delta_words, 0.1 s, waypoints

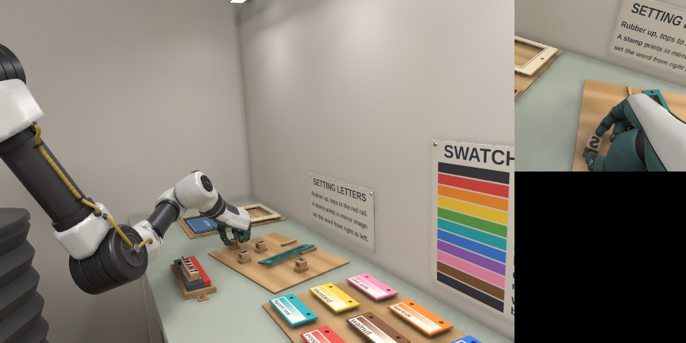R -90 376 1030, -12 92 37, 95 0 30, 13, tips 15 27 124, 15 66 125, 6 44 75, -10 40 67, -22 39 60. Base. Camera 409, -1 18 98, 100 7 0

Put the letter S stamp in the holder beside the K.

R near 1 ccw 1 close 8t500505500i500493500m500500500l500500500 B500500500
